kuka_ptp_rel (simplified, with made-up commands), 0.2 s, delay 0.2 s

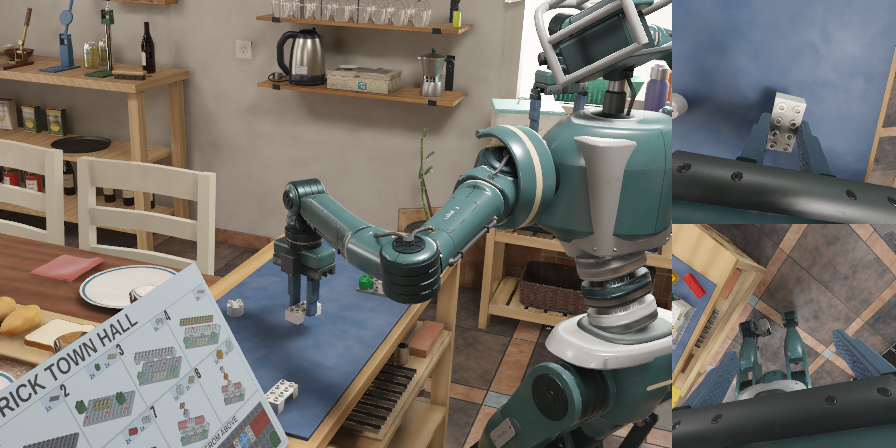R joints 131 43 -94 116 -52 98 -104, 323 -141 318, 0 0 -100, 0 -100 0, 110. L joints 111 124 -109 121 -101 95 -70, 202 527 66, 0 1 -100, -93 -37 0, 31. Torso joints 380. Base. Camera -1014 1104 722, 83 -44 -35, -46 -89 2

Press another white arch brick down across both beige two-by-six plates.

R: PTP_REL {A1 0.03, A2 -0.01, A3 0.02, A4 -0.05, A5 0.04, A6 0.05, A7 -0.02}
L: PTP_REL {A1 1.30, A2 -7.80, A3 -3.87, A4 4.88, A5 1.37, A6 -2.02, A7 15.55}
L: GRIP(0.0)
